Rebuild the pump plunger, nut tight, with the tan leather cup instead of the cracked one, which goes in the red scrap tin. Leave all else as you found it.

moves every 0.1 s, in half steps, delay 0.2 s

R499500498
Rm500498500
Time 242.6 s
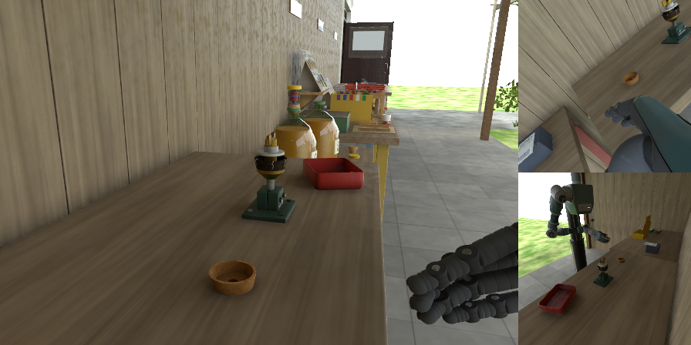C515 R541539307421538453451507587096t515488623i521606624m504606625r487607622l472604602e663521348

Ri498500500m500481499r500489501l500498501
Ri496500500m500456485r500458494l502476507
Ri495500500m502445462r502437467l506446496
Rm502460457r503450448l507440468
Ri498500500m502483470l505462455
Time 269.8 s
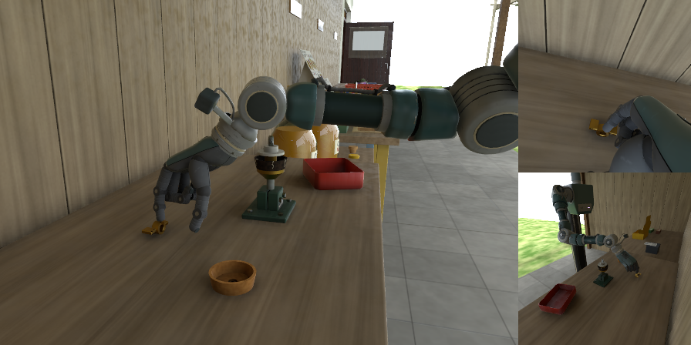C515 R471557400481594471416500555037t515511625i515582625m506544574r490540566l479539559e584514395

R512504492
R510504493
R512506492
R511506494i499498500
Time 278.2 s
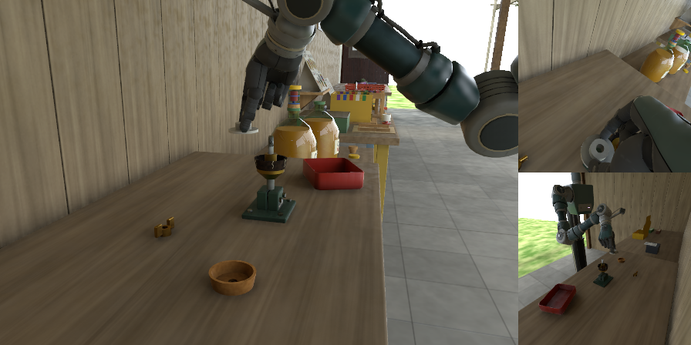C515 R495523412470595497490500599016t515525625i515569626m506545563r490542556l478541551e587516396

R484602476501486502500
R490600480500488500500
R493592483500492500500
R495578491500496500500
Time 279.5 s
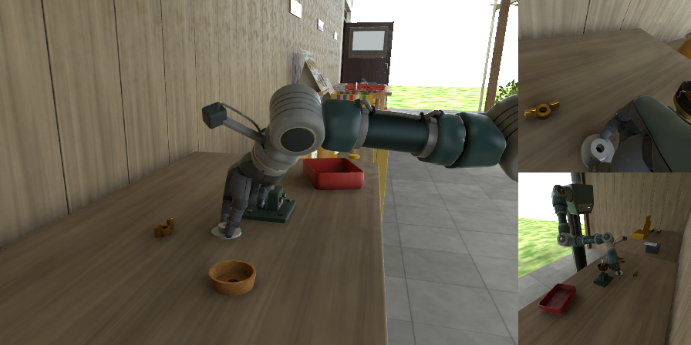C515 R490562404470595493478500598016t515526625i515569626m506545563r490542556l478541551e594523387

Rt500503499i500496499m500500506r500499503l501498506
Rt500497500i500502500m500498508r500498508l501498505
R499500498t500496500i500503500m500498506r500499505l500499503
Rt500495500i500503500m500499504l500500502
Rt499496500r500500502
Rt499497500m500500502
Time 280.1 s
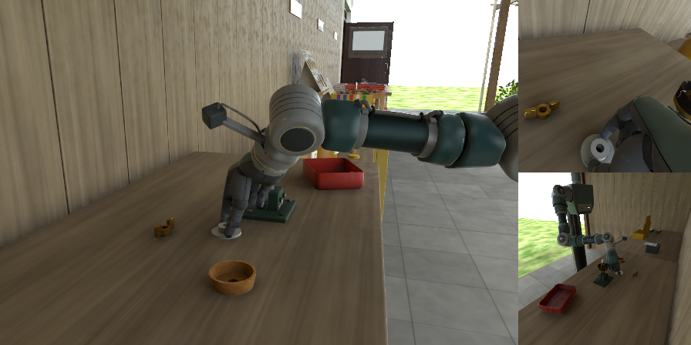C515 R490562404470595493478500598017t516524624i515571626m506543571r490541563l479539556e594523387

R501494497m500501502r500500502l500500502
R501472497i500499500r500500502
R502444499t500502500i500497500l501500502
R506414505500504500500t500503500l501500501
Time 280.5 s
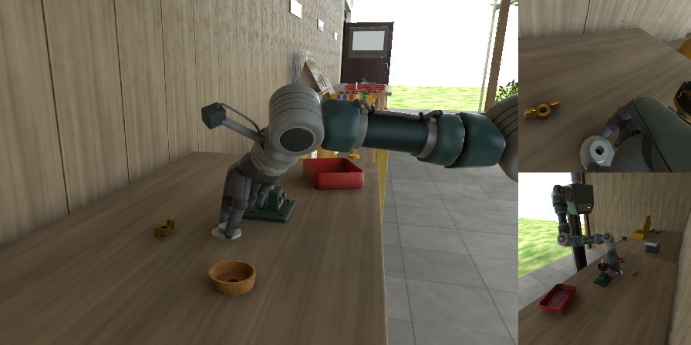C515 R490561404470595493478500598022t515521624i515573626m506543573r490541564l478539558e594523387

R509400510500508500500t501509499i501492499m500500499r500500499l501500499
R512392513500510500500t500504500i500497500m500500501r500499500l500500501e477480522
R516390518500512500500t500505499i500494499m500500499l500500499e472476525
R523394526499514498500t499499500i499502500m500500501r500500501l500500501e475474527
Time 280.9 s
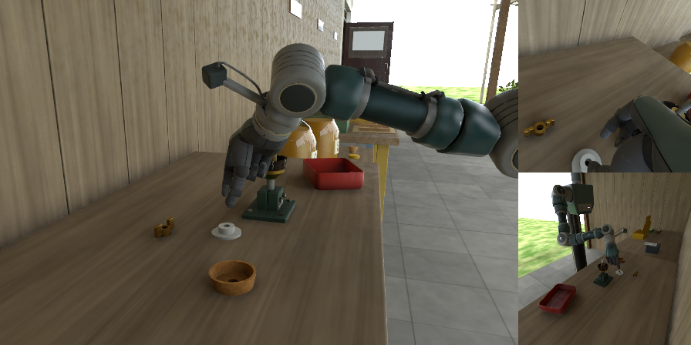C515 R491547406469595494480500598017t515524624i516569625m506543574r490541566l479539559e592521389

R530406537499516498500i499502500e481476527
R545432557502516499500
R556462572500514500500
R559488576500512500500
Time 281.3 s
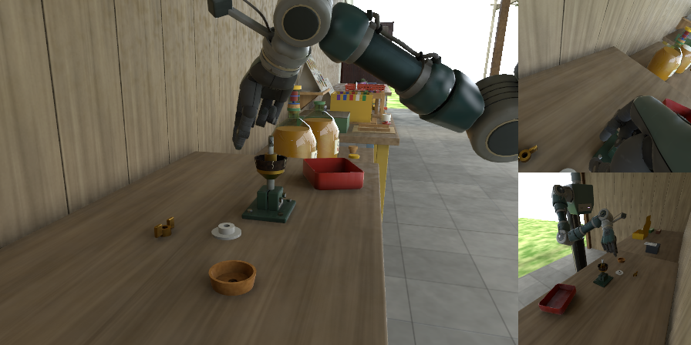C515 R495526411469595497490500599014t515526624i515567625m506543574r490540566l479539560e588516395

R552504565500510500500
R533524540
R516538518
R505550503e522508497
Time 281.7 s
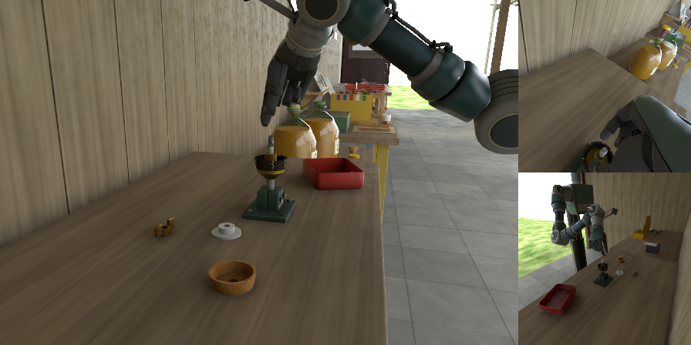C515 R506521426469595499498500600015t515526624i515568625m506543575r490540566l479539560e595516401

R502552499
R501548497
R501540497
R501532497
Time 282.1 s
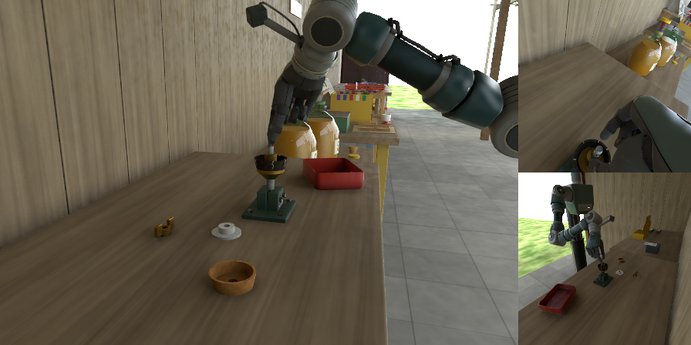C515 R508530429469595500499500600015t515526624i515568625m506543575r490540566l479539560e601517400

R501524497
hold
R501504497
Rt500499501
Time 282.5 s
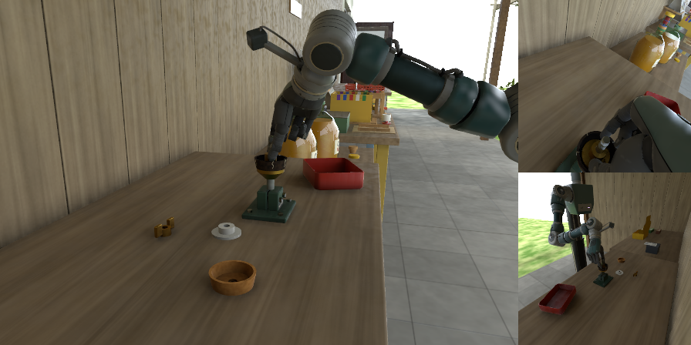C515 R508537429469595500499500600014t515526624i515567625m506543575r490540566l479539560e603519398

Rt500504501i500496501
Rt500509501i501491501
Rt500504499i500496499m500500499r500500499
Rt500511497i501490497m500500497r500500497l500500498
Rt501510496l501500497
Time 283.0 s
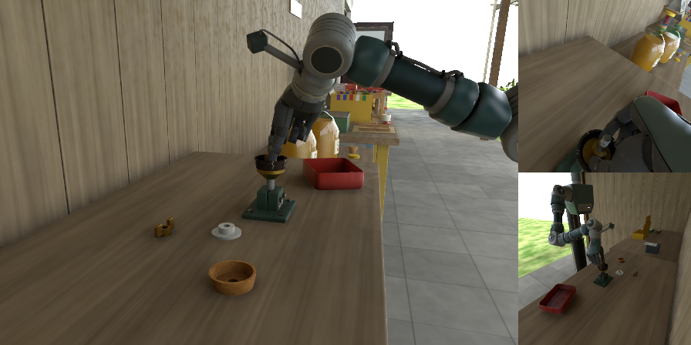C515 R508538429469595500499500600009t515530625i515564626m506543574r490540566l479539560e603519398

Rt501508498i501493498m500500497r500500497
Rm500500497r500500497l501500497
Rm500500497r500500497
Rm500500497r500500497l500500498
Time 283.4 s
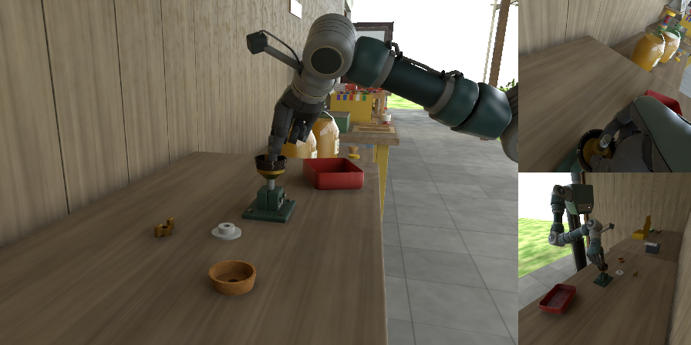C515 R508538429469595500499500600007t515531624i515562625m506544572r490540563l479539557e603519398

Rm500500497r500500497l500500498
hold
R501494496m500500497r500501498l500501498
R501476497
